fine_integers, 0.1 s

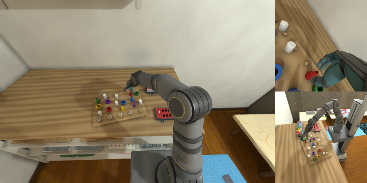R 543 194 61, 0 0 -100, 93 37 0, 29, tips 12 19 104, 20 60 105, 6 60 105. Base. Camera 20 157 584, 70 -2 -72, -3 -100 0
54294,19379,6086,17561,26037,-47,2881,1239,1883,10437,2012,6041,10528,578,6009,10530,0,0,0

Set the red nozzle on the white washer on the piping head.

54277,19348,3343,17551,26043,-48,2919,1228,1896,10438,2009,6048,10526,581,6001,10534,12,-7,0
